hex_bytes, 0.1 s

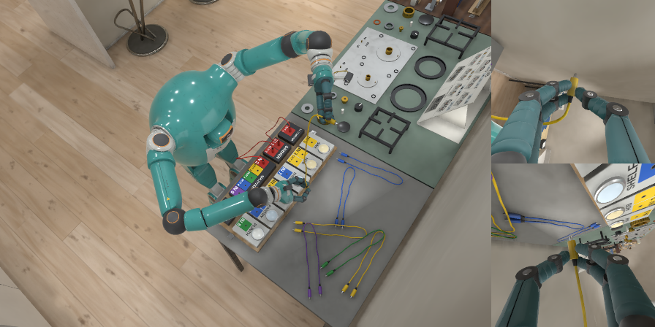R 56 1342 607, 76 54 36, -36 -13 93, 6, tips 0 -13 145, 12 11 146, -12 9 146. L 110 842 586, 2 17 -98, 2 -98 -17, 4, tips 0 10 145, 12 -10 146, -12 -11 146. Base. Camera 1475, -12 87 48, 99 13 0

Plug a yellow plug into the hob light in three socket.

800800800800800800FFF8008217F08007EA7F78007F07F6800800800800800800FFF800800800800800800800800800800800800
